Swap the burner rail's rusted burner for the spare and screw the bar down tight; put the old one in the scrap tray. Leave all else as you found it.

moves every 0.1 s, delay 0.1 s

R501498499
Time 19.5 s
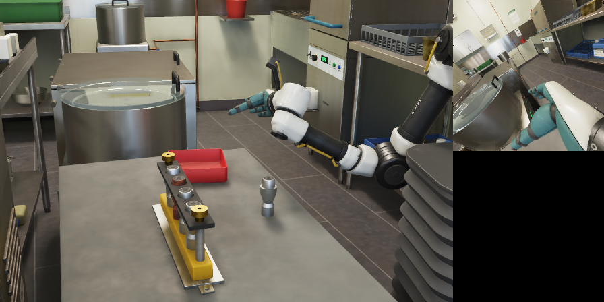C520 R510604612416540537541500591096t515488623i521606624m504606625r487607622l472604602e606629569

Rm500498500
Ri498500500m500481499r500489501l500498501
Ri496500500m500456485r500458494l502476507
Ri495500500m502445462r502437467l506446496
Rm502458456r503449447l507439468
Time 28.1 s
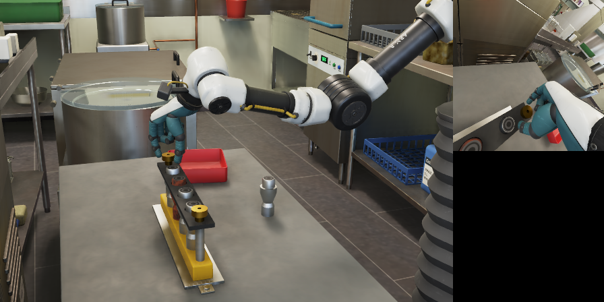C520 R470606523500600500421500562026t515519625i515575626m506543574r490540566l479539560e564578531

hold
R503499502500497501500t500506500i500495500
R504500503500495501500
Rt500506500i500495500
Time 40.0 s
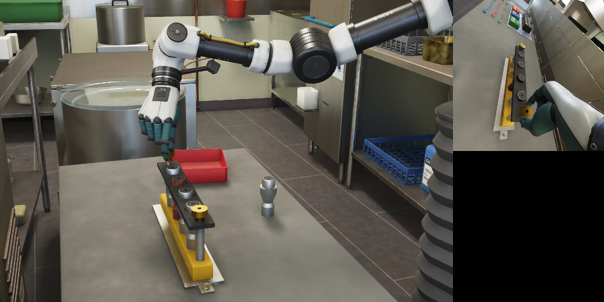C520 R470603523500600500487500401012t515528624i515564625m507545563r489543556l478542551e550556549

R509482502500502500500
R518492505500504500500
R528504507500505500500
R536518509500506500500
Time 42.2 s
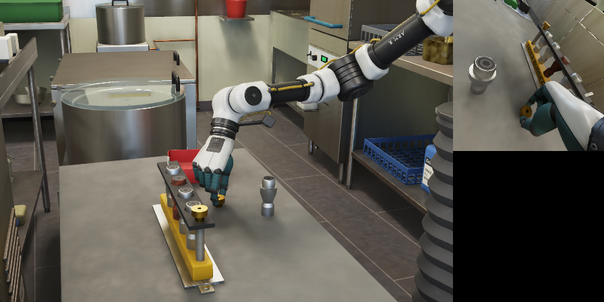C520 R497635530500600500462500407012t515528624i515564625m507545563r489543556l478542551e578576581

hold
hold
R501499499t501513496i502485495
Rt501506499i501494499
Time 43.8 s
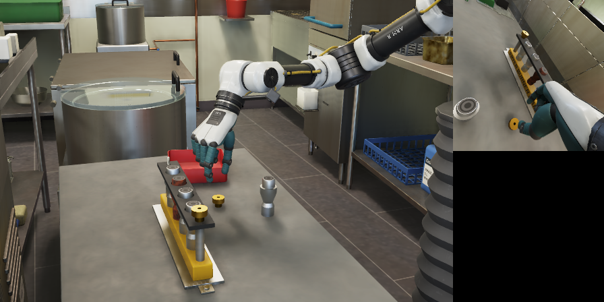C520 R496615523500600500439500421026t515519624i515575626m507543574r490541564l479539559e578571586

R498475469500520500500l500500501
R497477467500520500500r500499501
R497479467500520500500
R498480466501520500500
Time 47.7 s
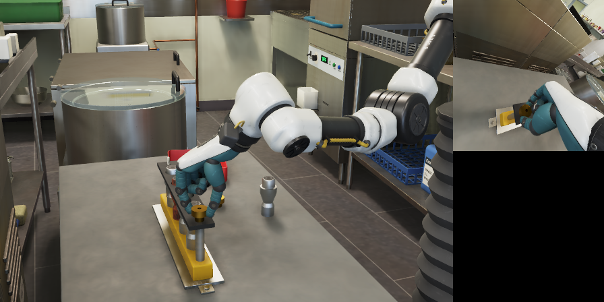C520 R492607458500600501406500535008t513530624i515563625m507543571r490540563l479540557e582575492

R500498498499480500500t508538482i508461479m500500497r500500497l501500498
R500498497499462500500m500500497l500500498
R501497497499452500500t512536482m500500497r500500497l500500498
R501497497499449500500
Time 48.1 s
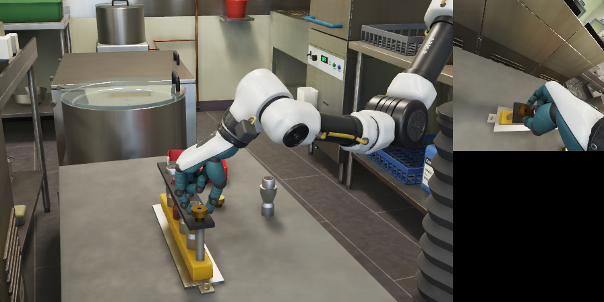C520 R491607459500600500400500494006t510532623i515562625m507543568r490540560l479540555e582581498

R502497497499449500500t513536482m500500497r500501497l500501498
R502497496499448501500
R503498496499448500500m500500497r500501498l500501498
R504498496499449500500
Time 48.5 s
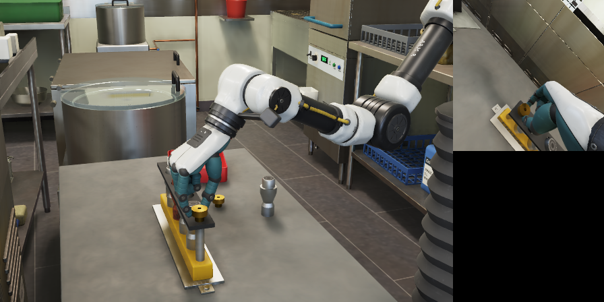C520 R490607459500600501429500430006t512533623i515563625m507543565r490541558l478541553e575581509

R505498496499449499500
R505497496499452499500i508462480m500501499r500501499l500501499
R506497497499468499500
R506497498499486499500
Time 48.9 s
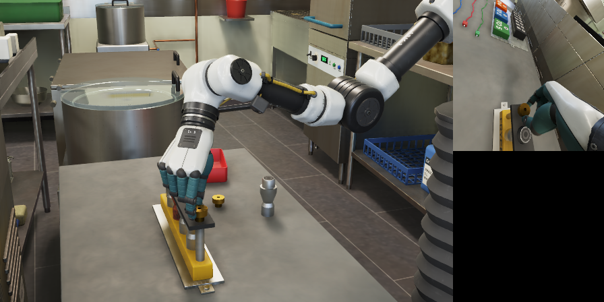C520 R490607458500600500481500402006t512532623i515563625m507544563r490542556l478542551e564572512

Rt511536482m500501500r500501499
hold
hold
R506498493t507519493i504479492
R505497487t499500500i500499500
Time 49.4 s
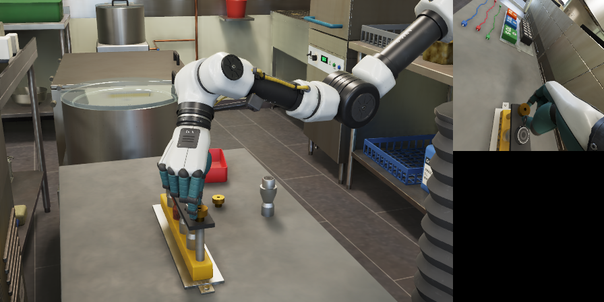C520 R490607458500600500484500401007t512532623i515563625m507545563r490543556l478542551e564571512

R497497485500502500500t500498500i500503500
R489497484500506500500t502499499i499507500
R487498482500508500500t505495499i499513500m500499503r500498502l500499501
R493498480499508500500t507493500m500499506r500499504l501498505
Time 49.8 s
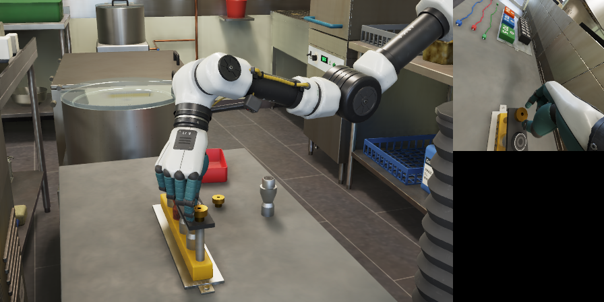C520 R487607453500600500479500402016t509525623i515566625m507545563r490543556l478542551e562565506

R503498482499508500500t507493501m499500506r500497505l500499503
R511498486500509500500t507496501m499500506r500499506l501499506
R519499494500508500500t508497501m499500505l501499504
R521499503500508500500t508495501m500499504r500501503
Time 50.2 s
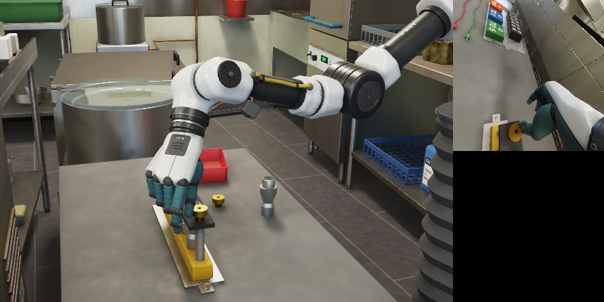C520 R487606446501600499468499405023t513522623i515574625m506544570r490540562l478540556e566568503

R516500514500509500500t506493501m500500502r500500502
R507499520500509500500t502493501m500500502r500500502l500500501
R495499520500508500500t499495501i500500501
R487499515500508500500t496501500l500500501
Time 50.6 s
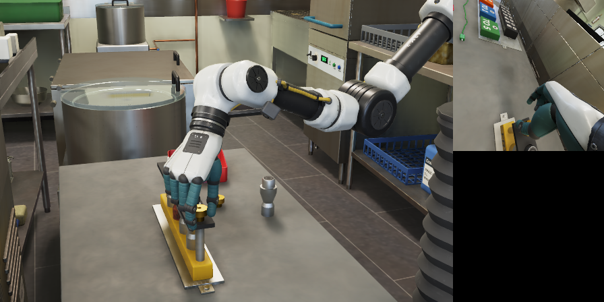C520 R492606452500600499457499410028t520516624i515575625m506544574r490540565l479539559e570576508

R482498507501508500500t495503500r500500501
R481497498500508500500t494506500i500499500
R485497488500508501500t495507499
R492497482500508501500t498508499
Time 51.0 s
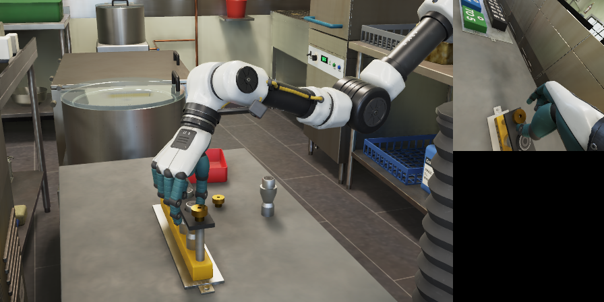C520 R484607455501600499447500415030t514515625i515575626m506544574r490540566l479539559e566571507

R504497480500508501500t501507499
R512498484500508500500
R519498492500508500500t504502500
R521499502500508500500t505498501
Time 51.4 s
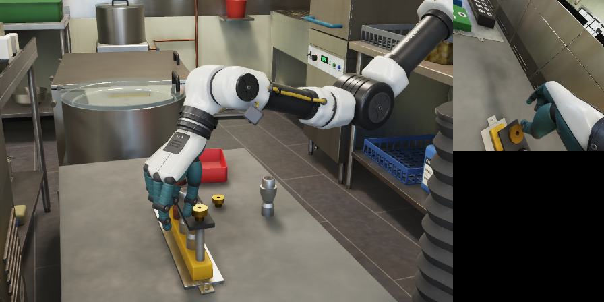C520 R485606448500600500438500422020t511525623i515575626m506544574r490540566l479539559e570572502

R517500512500508500500t504495501
R509500519500508500500t502492502
R498500522500508500500t499490502
R489499520501508500500t496491501
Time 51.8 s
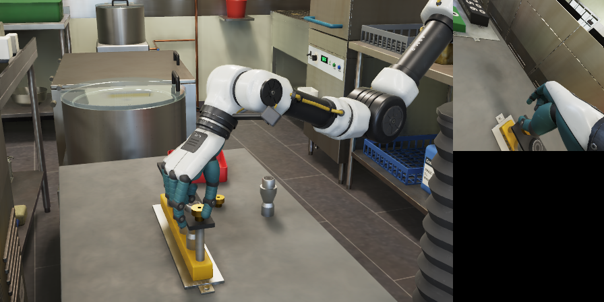C520 R490606452500600499429499429021t521524624i515575626m506544574r490540566l479539559e575579506

R481498512501508500500t492495500
R479498501500508500500t492501499
R483497490500508501500t495505499
R491497483500508501500t498506499
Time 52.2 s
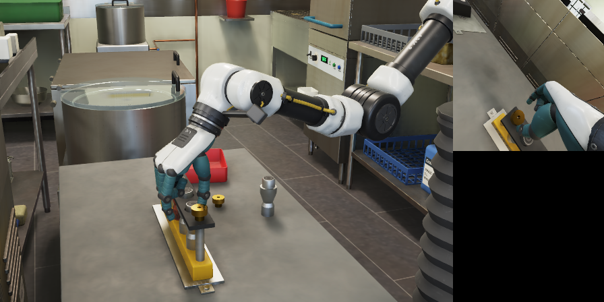C520 R483607456501600499421500438031t513513625i515575626m506544574r490540566l479539559e570574505

R503497481500508501500t501506500
R512498484500508500500t504504500
R519498492500508500500
R522499501500508500500t506497501
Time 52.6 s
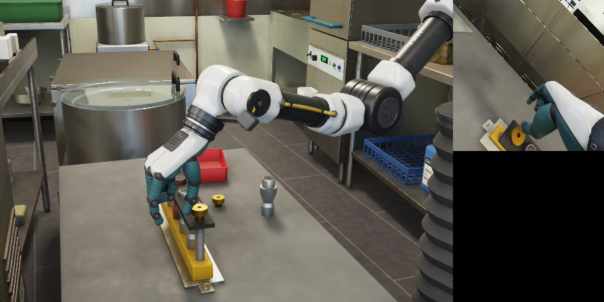C520 R483606450500600499415500447020t511525623i515575626m506544574r490540566l479539559e573574499

R519500512500508500500t504493501
R512501520501508500500t501491502
R500500523501508500500t498491501
R490499521501508500500
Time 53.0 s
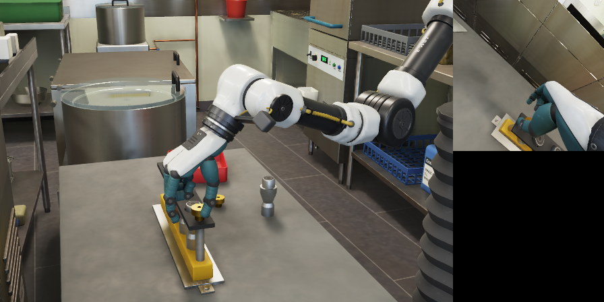C520 R489606454500600499410499457025t521519625i515575626m506544574r490540566l479539559e578580502

R483499514500508500500t494499500
R481499504500508500500t494505499
R484498492500508500500t497508499
R491497484500508500500t500509499
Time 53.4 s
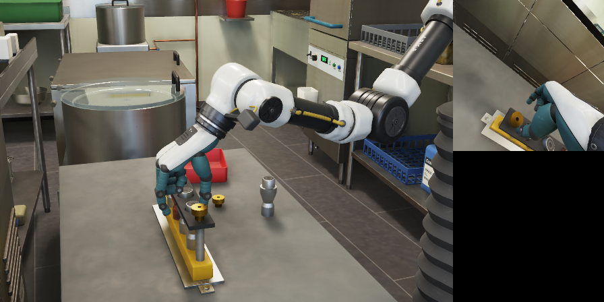C520 R482606459500600500405500468032t512513625i515575626m506544574r490540566l479539559e573575502

R502497481500508501500t502507500
R512498484500508501500
R519499492500508500500t504500501
R522499501500508500500t503496501
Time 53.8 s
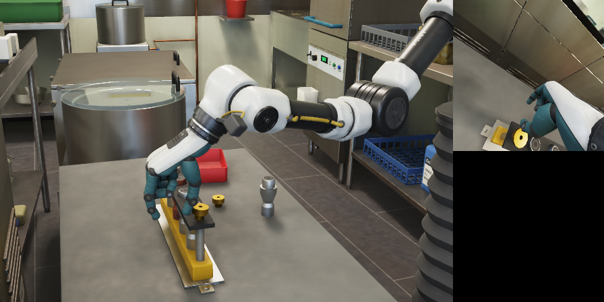C520 R482606452499600499402499478020t514525624i515575626m506544574r490540566l479539559e576573496

R518500512500508500500t501495501
R514499517500508500500t498494500
R513499515t496495500
R513499508t494498500
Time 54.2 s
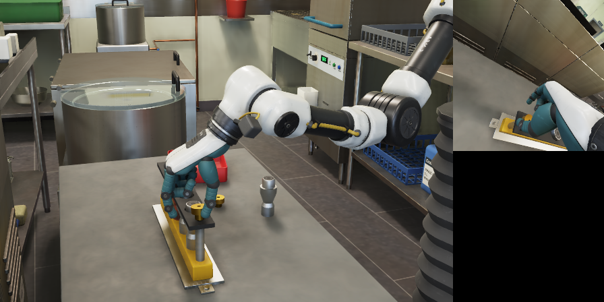C520 R489606456500600499401500489026t518518625i515575626m506544574r490540566l479539559e581579498

R510499502t497500500
Rt499501500
hold
hold
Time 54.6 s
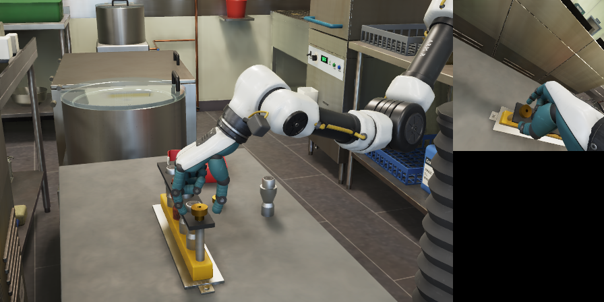C520 R491606458500600499401500490026t514518625i515575626m506544574r490540566l479539559e583581499

Rt501501500
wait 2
R501498500501498500500t500506500i500494500
R502498499501496500500
Ri500494500
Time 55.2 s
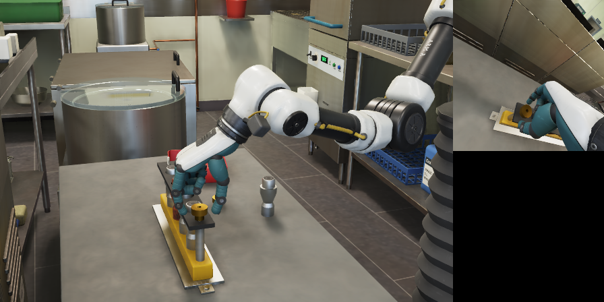C520 R491606458500600500401500488022t515522625i515572626m506544574r490540566l479539559e582581499

R501498500500498500500t500505500i500493500
Rt500505500i500494500
R501498500t500505500i500493500
Rt500503499i500495499
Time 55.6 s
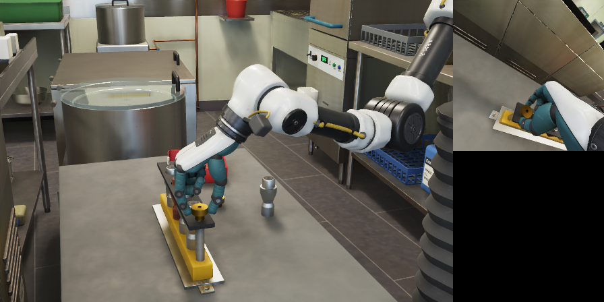C520 R491606458500600500401500485014t515527625i515566626m506544574r490540566l479539559e582581499

R502499500500497500500t501509498i502489497m500500498r500500498l500500499
R502499500500481500500t502515495i503483494m500500497r500500497l500500497
R502498500500463500500t501517495i503482494m500500497l501500497
R502498500500453500500m500500497r500500497
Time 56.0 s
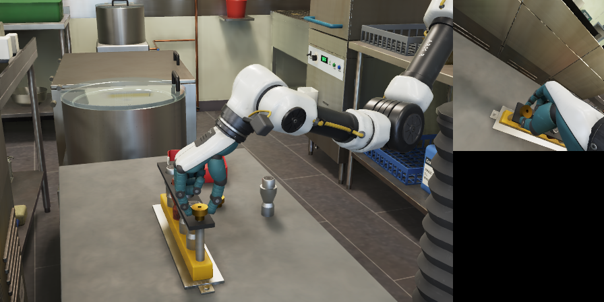C520 R491606458500600500405500469011t515528624i516564626m506544572r490540564l479539558e580582503

R502498500500451500500m500500497r500500497l501501498
R502498500499451500500m500500497l500500498
R502498500499450500500m500500497r500500497l500500498
R501497500500451500500t502516495m500500497r500500497l500500498
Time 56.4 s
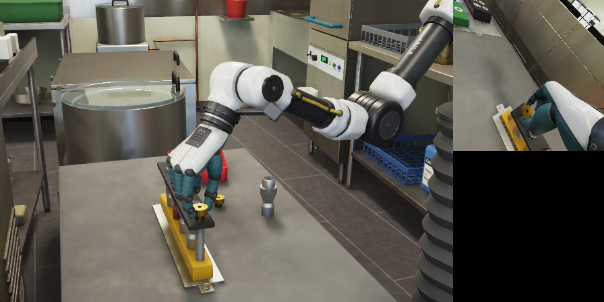C520 R491606457500600500446500416011t515528624i515564626m506544569r491540561l479540555e570578511

R501497500500452500500
R502497500499461499500m500500497r499501498l500501498
R502497500499468499500
R502498500500474500500
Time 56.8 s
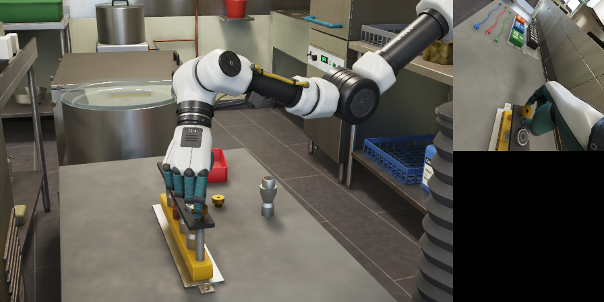C520 R491606457500600500504500400011t515528624i515564626m506544565r490540558l479540553e560564510

R502497500500477500500m500501498r500501499l500501499
R502495500500485500500
R502493500
R502494500r500501499l500500499
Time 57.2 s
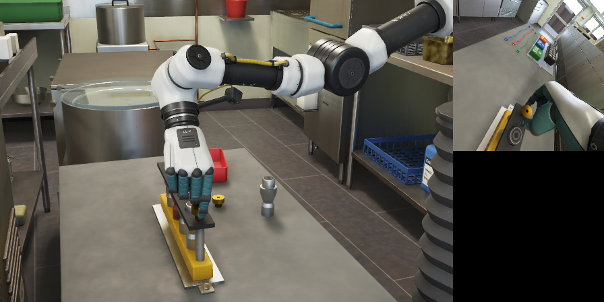C520 R491606457500600500531500405012t515528624i515564626m506545563r490541557l478542552e555553506

hold
hold
hold
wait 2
R503497500
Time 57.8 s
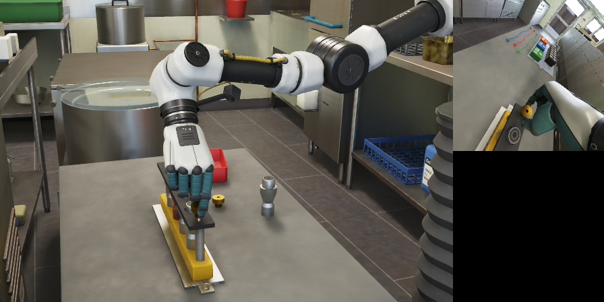C520 R491605457500600500530500405012t515528624i515564626m506545563r490542556l478541551e555553506

R504497501
hold
hold
hold
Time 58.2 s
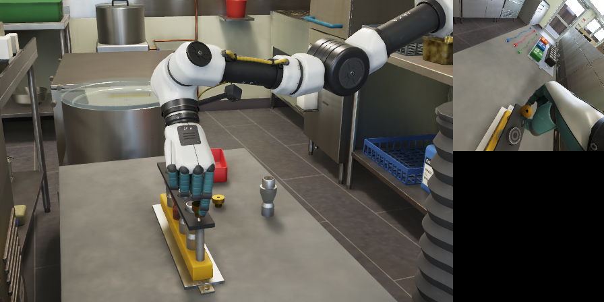C520 R491605457500600500530500405012t515528624i515564626m506545563r490542556l478541551e555554506

R502492500
R503485500
R504480499500501501500
R508483498500502500500
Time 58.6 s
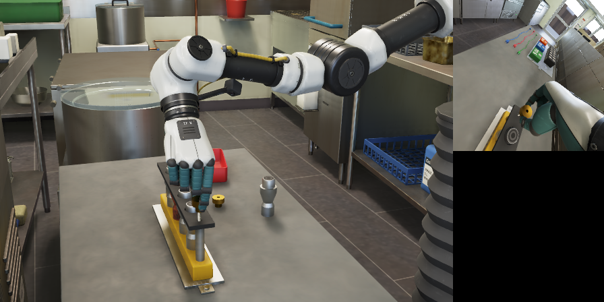C520 R492601457500600500530500405012t515528624i515564626m506545563r490542556l478541551e556555507

R516493494500505500500
R524506489500508500500
R532521486500511500500
R534530484500513500500
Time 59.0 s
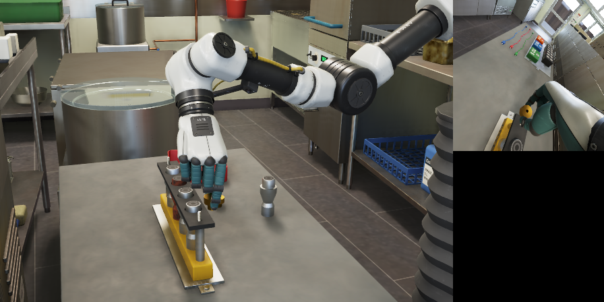C520 R500603454500600500520500402012t515528624i515564626m506545563r490542556l478541551e563569508

R533538485500514500500
R529541487500514500500
R523544490500514500500
R517544493500513500500
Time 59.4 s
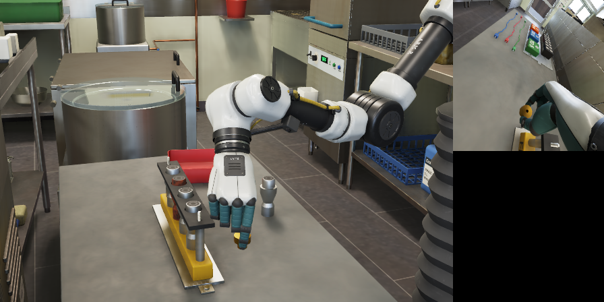C520 R512620448500600500500500400012t515528624i515564626m506545563r490542556l478541551e578583509

R511539496500511500500
R506530498500508500500
R503520499500505501500
R501511499
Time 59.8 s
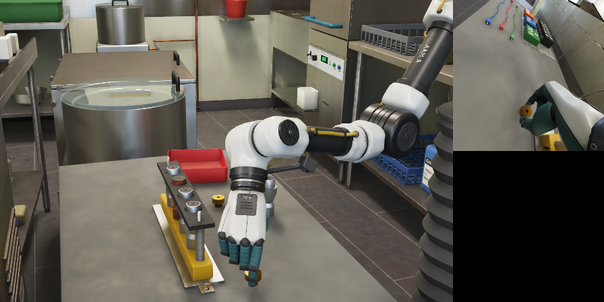C520 R514634447500600500488500401012t515528624i515564626m506545563r490542556l478541551e584588509

R501505500
hold
hold
hold
R501499500t500508498i501491497
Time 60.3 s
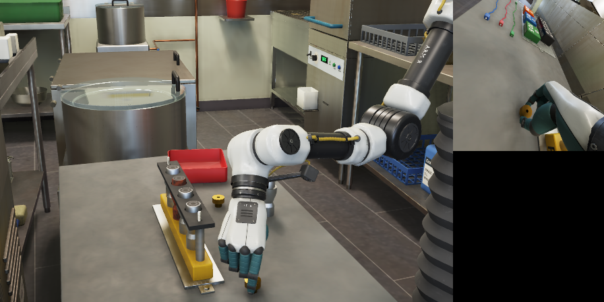C520 R514635447500600500487500401012t515528624i515564626m506545563r490542556l478541551e584588509

Rt500499500i500499500
Rt500498500i500502500
Rt500496500i500504500
Rt500491500i500512500m500500502r500499502l500499501
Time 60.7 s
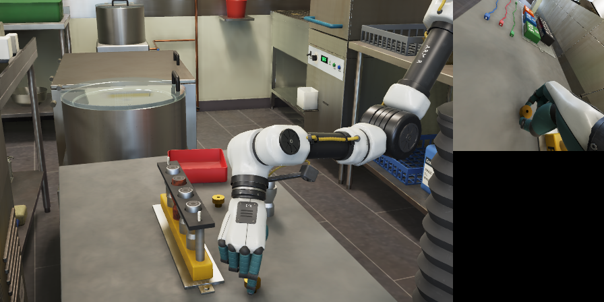C520 R514636447500600500487500401016t515525624i515566626m506545563r490542556l478541551e584588509

R502496500t500483500i500518500m500499505r500497503l501497503
R502488500500501500500t500488500i500514500m500500506r500499506l501498505
R501479500500502500500i500506499m500500506
R498467503500508500500t500499500m500500506r500500503
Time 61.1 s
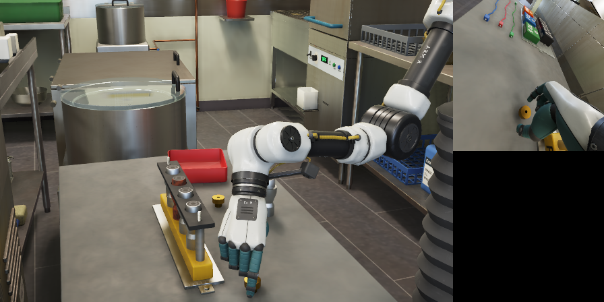C520 R514632447500600500486500401038t515511624i515583626m506545569r490540561l479539555e585588509

R495459507500515500500m500499505r500500502l500501503
R491455513500519500500r500500502l500500504
R487456519500520500500r500500502l500500502
R483458524500520500500r500500502l500500501
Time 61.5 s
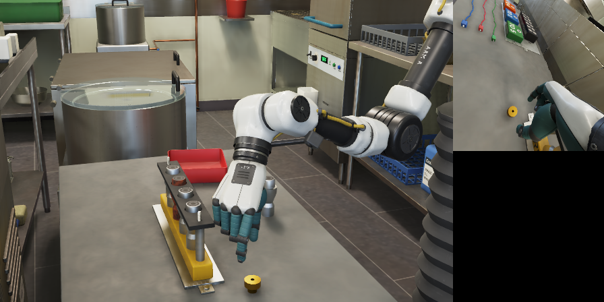C520 R510615452500600500463500407037t515511624i515582625m506544574r490540564l478539559e585589511

R481462527500520500500r500500502l501500501
R479465529500520500500
R478469532501520500500
R476471534501520500500
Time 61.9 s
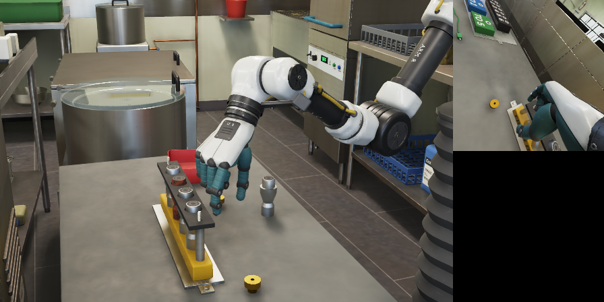C520 R501601464500600500438500421037t515511624i515582625m506544574r490540566l479539560e579587516

R475475535500520500500
R473481536500520500500
R473488538500520500500
R473499538501520500500
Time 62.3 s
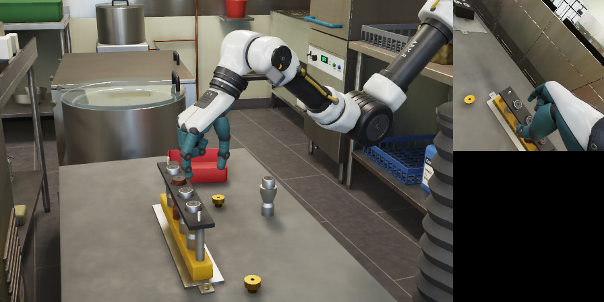C520 R490594479500600500419500442037t515511624i515582625m506544574r490540566l479539560e572584524

R476509534500520500500
R483524525500519500500
R490532515501517501500
R497532506501511501500
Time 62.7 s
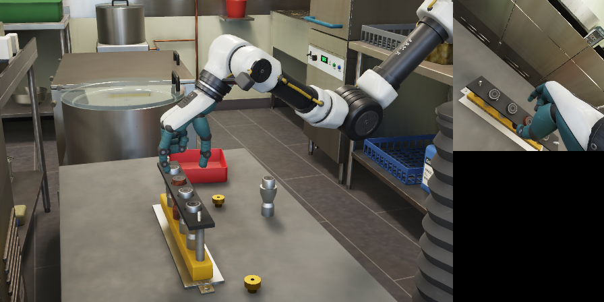C520 R481603490501600500406500466037t515511624i515582625m506544574r490540566l479539560e571585529

R500523501
R502517500
R502512500
hold
